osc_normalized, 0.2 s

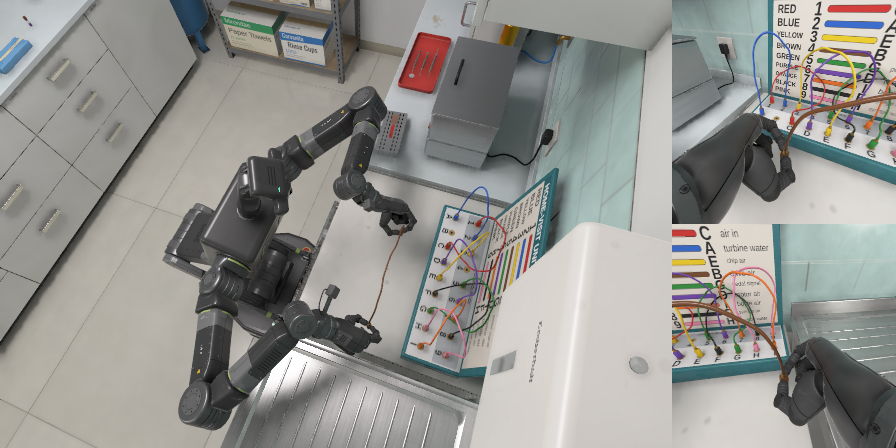R 533 -182 139, 27 53 -81, 91 -41 3, 2, tips 17 34 106, 19 57 108, 7 45 62, -10 44 56, -22 42 50. L 530 102 139, 41 -43 -80, -76 -65 -3, 1, tips 19 -34 106, 21 -57 108, 7 -45 63, -10 -43 56, -22 -42 51. Base. Camera 594 -386 1222, -21 38 -90, 93 36 -7

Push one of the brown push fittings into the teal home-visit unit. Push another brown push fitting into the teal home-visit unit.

[0.000, 0.002, 0.000, 0.000, 0.000, 0.000, 0.99, 0.000, 0.000, 0.000, 0.000, 0.000, 0.000, 0.000, 0.000, 0.000, 0.000, 0.000, 0.000, 0.000, 0.000, 0.000, 0.000, 0.002, 0.000, 0.000, 0.000, 0.000, 0.99, 0.000, 0.000, 0.000, 0.000, 0.000, 0.000, 0.000, 0.000, 0.000, 0.000, 0.000, 0.000, 0.000, 0.000, 0.000, 0.000, 0.358, -0.001]
